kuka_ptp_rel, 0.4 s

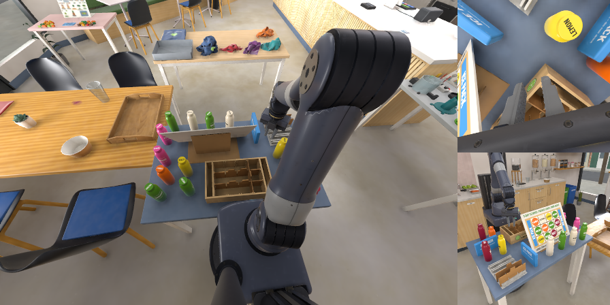R joints 14 27 97 0 56 22, 445 -95 1046, -1 0 -100, -59 -81 0, 24. Torso joints 590. Base. Head -6 57. Camera 10 146 1602, 54 -6 -84, -11 -99 0

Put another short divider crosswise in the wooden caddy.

PTP_REL {A1 4.27, A2 11.77, A3 -18.82, A4 0.31, A5 7.03, A6 14.78}
